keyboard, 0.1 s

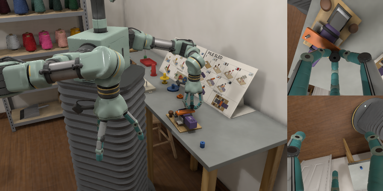R -103 442 613, 0 100 0, 37 0 93, 142, tips 0 -82 147, 71 41 147, -71 41 147. L 235 632 1153, -1 100 0, 10 0 99, 21, tips 0 18 145, 17 -9 145, -15 -9 145. Base. Camera 732, -1 44 90, 100 3 0

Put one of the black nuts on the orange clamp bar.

L> f1 x15
